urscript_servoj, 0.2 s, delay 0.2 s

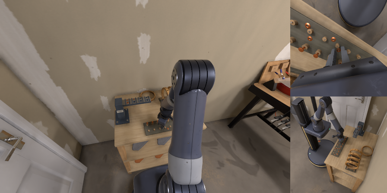R joints 9 38 108 0 34 -59, 423 -59 24, 1 0 -100, -76 65 -1, 18. Torso joints 539. Base. Head -10 43. Camera 23 139 711, 72 -12 -68, -17 -99 0
servoj([0.1641, 0.6578, 1.8784, 0.0030, 0.5953, -1.0316])
rq_move(213)
set_torso([0.539])
set_base([0.000, 0.000, 0.0000])
set_head([-0.1694, 0.7490])

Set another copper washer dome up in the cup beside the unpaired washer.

servoj([0.1627, 0.6584, 1.8793, 0.0021, 0.5951, -1.0295])
rq_move(255)
set_base([0.000, 0.000, -0.0006])
